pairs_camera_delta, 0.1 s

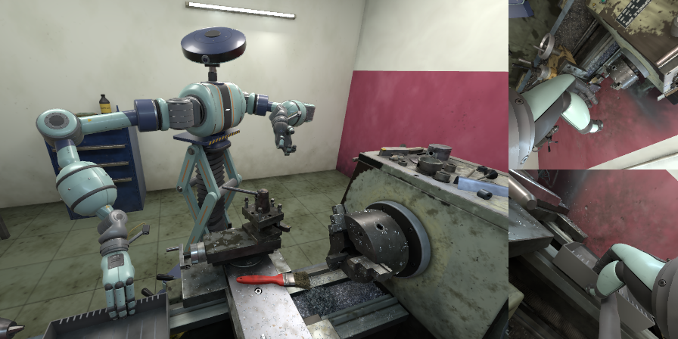R -307 340 566, 11 99 5, 48 -1 -87, 7, tips 16 33 124, 21 54 127, 4 57 126, -12 57 122. L 128 -102 793, 8 13 -99, 1 -99 -13, 35, tips 15 -22 124, 24 -72 125, 7 -72 125, -10 -40 66. Camera 578, 3 -92 -39

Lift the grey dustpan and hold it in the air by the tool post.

R: position x=+0 y=+0 z=+1 rotation rx=+0.1 ry=+0.0 rz=+0.0 grip=-5 thumb thumb_x=-1 thumb_y=+2 thumb_z=+0 index index_x=+0 index_y=+0 index_z=-1 middle middle_x=+0 middle_y=-3 middle_z=+0 ring ring_x=+0 ring_y=-6 ring_z=+0 | L: position x=+0 y=+0 z=+0 thumb thumb_x=+0 thumb_y=+0 thumb_z=+0 index index_x=+0 index_y=+0 index_z=-1 middle middle_x=+0 middle_y=+0 middle_z=+0 ring ring_x=+0 ring_y=+0 ring_z=+0
